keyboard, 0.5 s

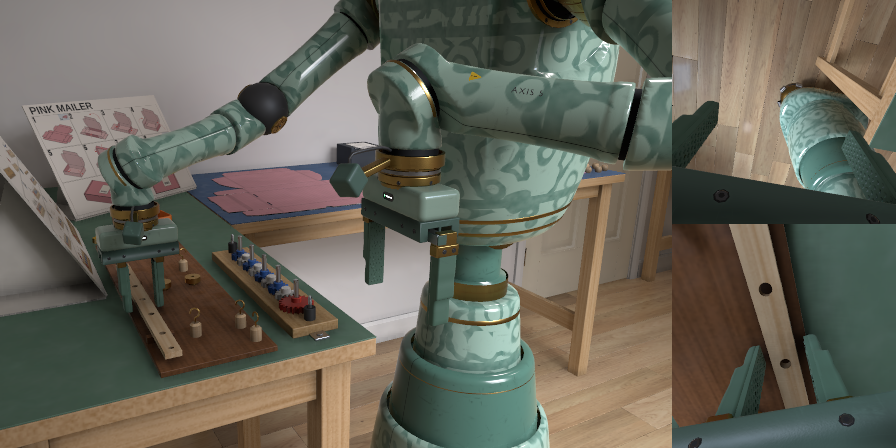R -294 377 874, 1 100 -1, -88 0 -47, 36. L 75 249 608, -1 100 0, -47 0 88, 110. Base. Camera 403, 0 28 96, 100 -1 0

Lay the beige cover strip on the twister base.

R> x36
